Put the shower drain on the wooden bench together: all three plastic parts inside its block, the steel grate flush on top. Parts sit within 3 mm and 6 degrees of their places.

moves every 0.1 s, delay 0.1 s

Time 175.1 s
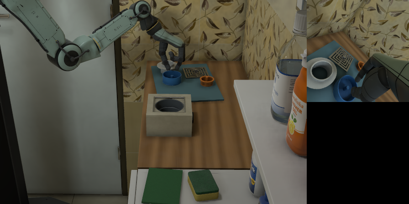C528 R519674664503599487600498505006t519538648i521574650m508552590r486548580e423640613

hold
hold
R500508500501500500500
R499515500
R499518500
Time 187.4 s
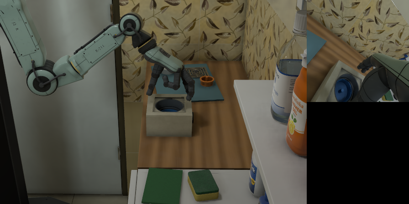C528 R514663583499599488598498478115t520487648i531625649m508624650r486548580e410649585

R497500523501498500500t500508501i500491500m500490500
R496500537501498500500t499510501i500491500m500489500
R494499547501497500500t499510500m500495500
R494499551501496500500t500504500i500494500m500495500
R494500551502495500500t500503500m500497500
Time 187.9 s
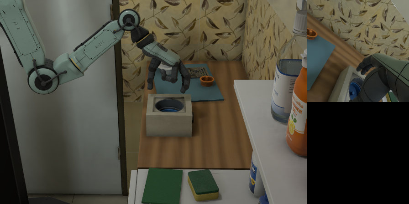C528 R512663598500599489598498482094t519499649i531612650m508612650r486548580e409649588

R493501551503495501500t500503500
R493500551503494501500t500515501i500494501m500493500r500500498
R494499552503494500500t500501500i500499500m500499500r500500501
R494500552503494500500t500498500i500501500r500500501
R493500551503494500500t500494499r500500501
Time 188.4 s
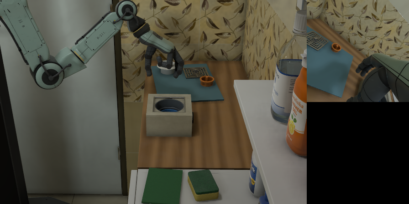C528 R508663627501600492600499491077t520509650i531606650m508606650r486548579e411648595

R493500550503494500500
R493500551503494500500
R494500552503494500500
R494499551503494500500
R493500551502495500500
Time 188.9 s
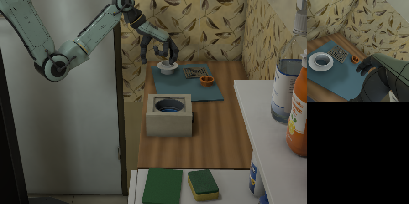C528 R504663656501600496600499503086t519504649i531608650m508608650r486548580e414646605

R493501551502495500500
R494503550502496500500
R495511542502497500500
R496518532502497500500
R497519518
